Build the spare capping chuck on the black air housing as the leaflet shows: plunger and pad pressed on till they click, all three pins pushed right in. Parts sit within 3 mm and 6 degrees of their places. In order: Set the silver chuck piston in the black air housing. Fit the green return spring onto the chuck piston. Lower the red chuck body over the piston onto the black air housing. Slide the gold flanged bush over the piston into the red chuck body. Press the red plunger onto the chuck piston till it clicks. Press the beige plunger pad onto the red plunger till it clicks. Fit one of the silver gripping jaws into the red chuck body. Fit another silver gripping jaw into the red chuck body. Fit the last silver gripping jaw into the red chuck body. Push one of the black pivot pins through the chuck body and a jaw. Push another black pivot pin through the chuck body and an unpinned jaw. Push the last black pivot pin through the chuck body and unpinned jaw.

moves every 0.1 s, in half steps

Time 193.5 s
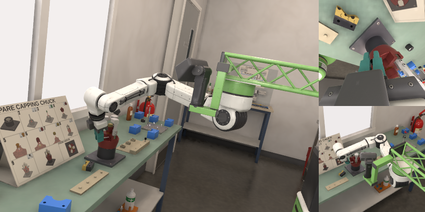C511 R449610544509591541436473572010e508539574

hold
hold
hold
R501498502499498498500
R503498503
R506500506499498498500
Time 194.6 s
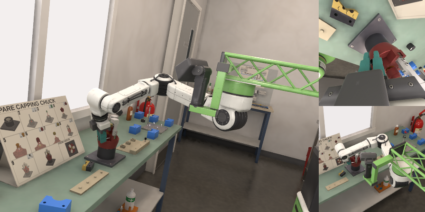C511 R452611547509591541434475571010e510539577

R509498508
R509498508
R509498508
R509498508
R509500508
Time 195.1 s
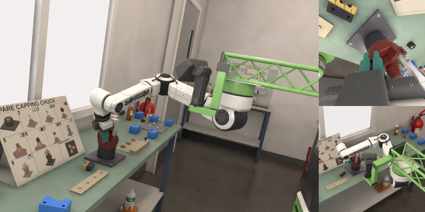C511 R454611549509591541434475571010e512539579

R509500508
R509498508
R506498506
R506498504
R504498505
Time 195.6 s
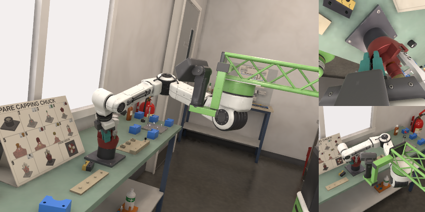C511 R456611550509591541434475571010e514538581

R503498503
hold
R501500502500500500510
R501500502500500500505
hold
hold
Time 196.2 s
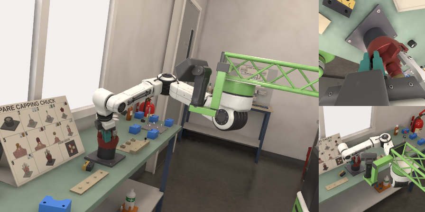C511 R456611551509591541434475571014e514538582

hold
hold
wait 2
R501488496
R503472491500500500508e501480496
R503450484e501464491
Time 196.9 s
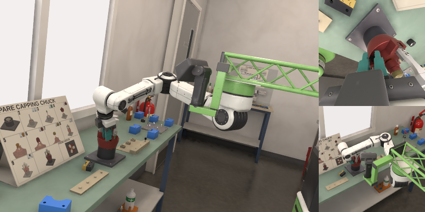C511 R456609550509591541434475571015e514537581

R506430479e500456487
R506410473e501450485
R508402472e505446484
R513414487498500501500e518450496
R521430512496500506500
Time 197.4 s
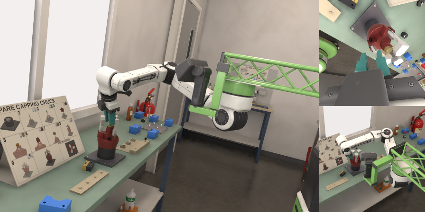C511 R459586545508591540435474571023e516524578

R532454551492502520500
R542472581485502532500
R547490603478504541500e652516614
R547502609473504547500e674542611
R547512611471502547500e686572598
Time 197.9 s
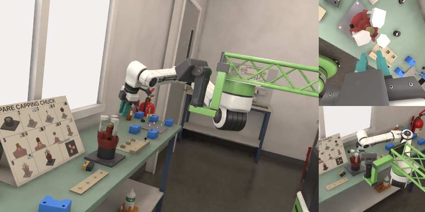C511 R470582568478594525446467578023e548525601

R547518609469502546500e692600578
R545522610467502547500e689620549
R543524610466502545500e685630523
R544528608466502543500e665636496
R544532608464502544500e643636474
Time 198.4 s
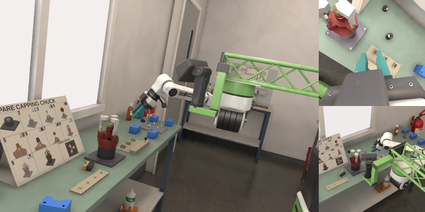C511 R482588596441581498460473588023e595555611

R543536606461500542500e619630459
R545540603461498540500e591618451
R544544601461496540500e560608451
R543550597462496538500
R538562591463494535500
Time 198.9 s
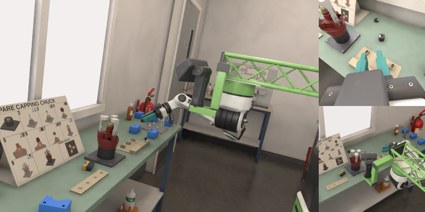C511 R493600622417550473465491593023e616586599

R534572577466494530500
R523578551477496520500
R513574527490498509500e480540484
R506556511
R501536504
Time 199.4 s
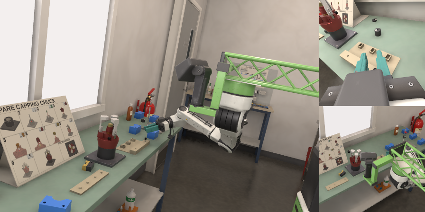C511 R498617632413534465463500593023e611601593

R500516500499500498500
R500506500
hold
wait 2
R500502500
R500508500
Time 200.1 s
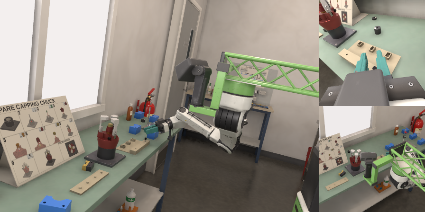C511 R498619632413534465463500593023e611602593

R500520500
R500528500
R500532500
R500530500
R499524498e499506496
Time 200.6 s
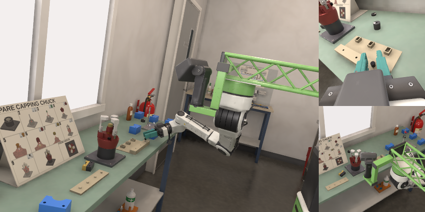C511 R498626632413534465463500593023e609605591

R502516499500500500477
R503506501
hold
hold
hold
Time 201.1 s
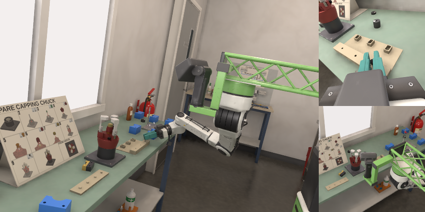C511 R498628632413534465463500593010e609606591

hold
R500496500
R500488500
R499474498
R499452498503500501500
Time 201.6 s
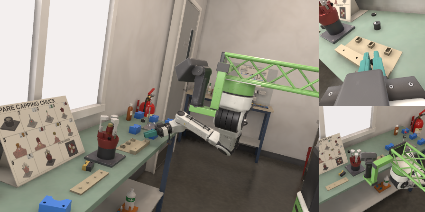C511 R498624632413534465463500593010e609605591

R498436494507498502500e516474511
R494434477522492501500
R489444455541484503500
R486458439560476503500
R484468434571468504500e513476508
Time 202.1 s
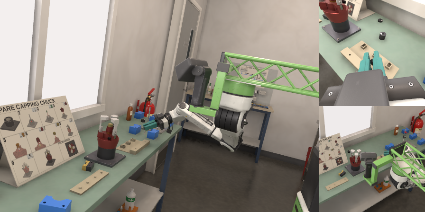C511 R495610622417545467451469582010e614600593

R481476430575462503500e507470515
R481482428573460503500e501470516
R482484426570456502500
R482486426570454500500
R480490427567450499500
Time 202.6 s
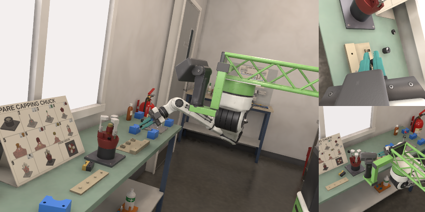C511 R490606604428564473430432523010e613591598

R480492427565448500500e470454531
R480496427562444496500
R480496427561442494500
R478498427558440496500
R478500427555438494500
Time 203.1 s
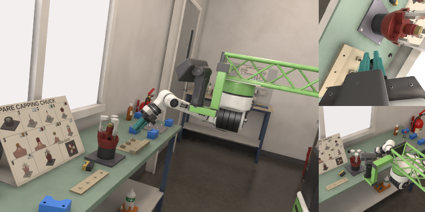C511 R484605585444580480436443449010e602579606

R476506428552436491500
R474508428549436490500e411434523
R470516434539442491500e410444515
R469522445529454492500e418464506
R474526466515474495500
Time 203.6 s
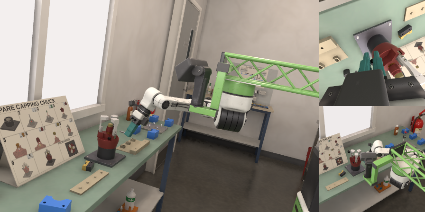C511 R477609568460591487468473409010e580565611

R481520487506490500500
R491512499
R496504499
R500500500
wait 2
R498500501
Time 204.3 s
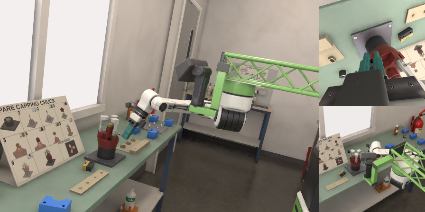C511 R475611567460591487470474408010e576566611

R496500501501500497500
R492500503
R491500503
R491500503
R491498503
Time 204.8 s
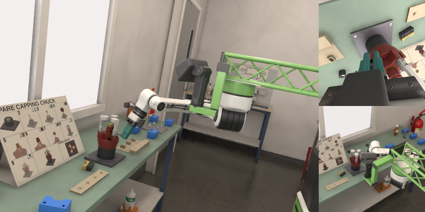C511 R473611568461591488470475408010e574565611

R489498504
R489498504
R491500503
R491500503
R489500504
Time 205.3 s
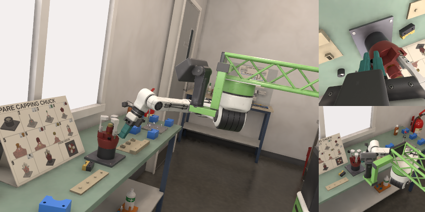C511 R470611569461591488470475408010e572565611

R489498504
R491498503
R491498503
R491500503
R491500503
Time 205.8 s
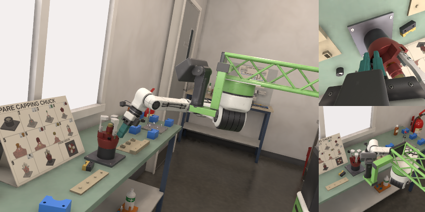C511 R468611570461591488470475408010e570565611

R492498503
R494498502
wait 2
R498500501500500500510
R498500501500500500505
hold
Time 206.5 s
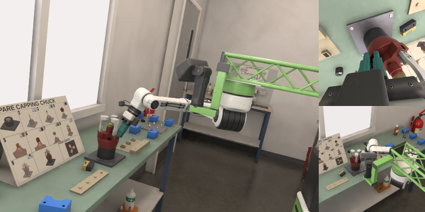C511 R467611570461591487470475408010e569565610

hold
hold
hold
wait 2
R503488501
R506474504
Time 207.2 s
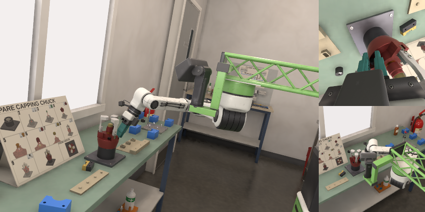C511 R466611570461591488470475408015e569565610

R511450509
R514428510
R514402504
R508388487500500500540
R491390454500498500540e468418494
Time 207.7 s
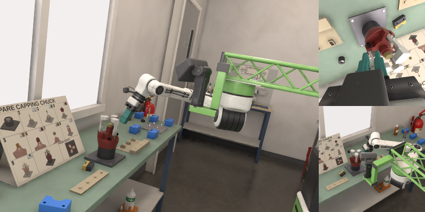C511 R469590571461591488470475408015e570553611

R474404427500498500540
R463414413499500498540
R462420416500500500540
R469422437500500500540e440440471
R480426460500500500540e465446478
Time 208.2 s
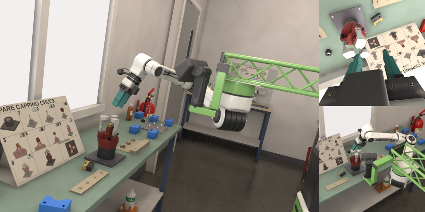C511 R461568552461591488471475408055e553535606

R490440482498500501539e485462486
R498462494
R500482500
R500494500
hold
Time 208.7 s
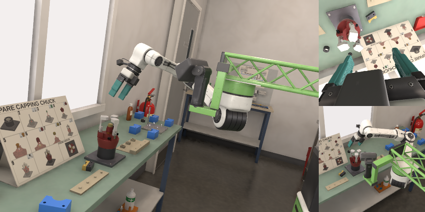C511 R460559550461591487471474408094e551529604

hold
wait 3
R501500502
hold
hold
hold
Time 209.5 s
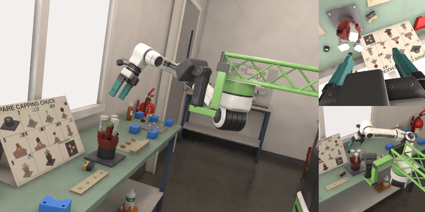C511 R460559550461591487471474408094e551529604

hold
hold
hold
hold
hold
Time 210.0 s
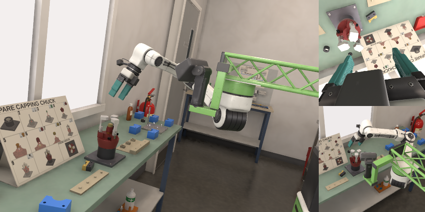C511 R460559550461591487471474408094e551529604

hold
R500500500
done
